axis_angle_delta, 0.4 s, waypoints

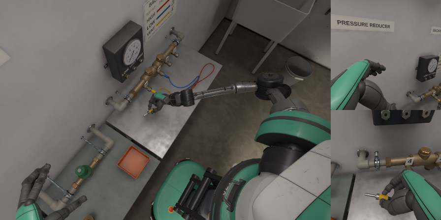R 485 -186 145, 16 55 -82, 91 -41 -10, 0, tips 14 37 124, 16 59 126, 6 45 63, -10 43 56, -22 41 51. L 458 224 488, 21 -73 -65, -91 9 -40, 96, tips 15 12 123, 21 -106 124, 4 -106 125, -13 -107 122, -28 -104 102. Base. Camera 273 119 990, 17 -37 -91, -83 -55 7

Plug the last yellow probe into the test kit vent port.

right position: 0.5 -1.7 4.9; rotation: 0.15 0.25 -0.96 17.8; thumb: 0.5 2.6 -1.0; index: 0.5 -2.5 -1.1; middle: 0.0 0.0 0.0; ring: 0.0 0.0 0.0; little: 0.1 0.0 0.1
left position: 0.0 0.0 0.0
base: 0.0 0.0 0.0
